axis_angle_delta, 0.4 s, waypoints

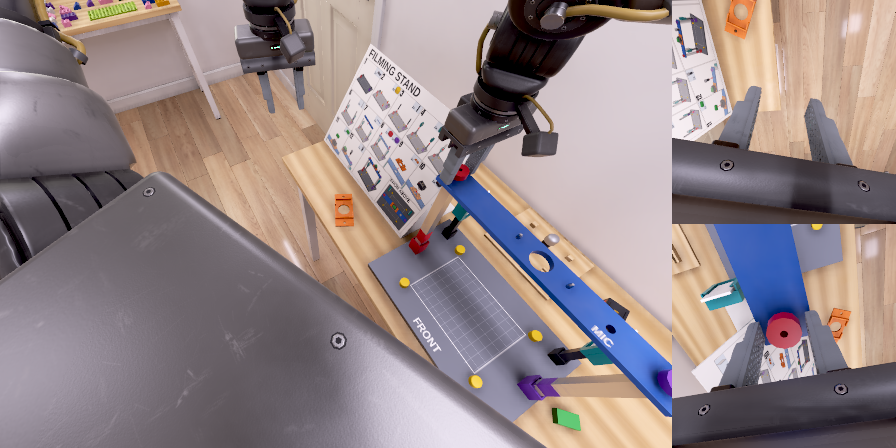R 476 62 284, 0 0 -100, -89 46 0, 39. L 412 379 312, 0 0 -100, -75 66 0, 42. Base. Camera 105 41 634, 41 30 -86, 59 -81 0

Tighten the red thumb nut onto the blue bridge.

right position: -0.1 0.0 0.0; rotation: 0.00 0.00 1.00 52.2
left position: 0.0 0.0 0.0
base: 0.0 0.0 0.0
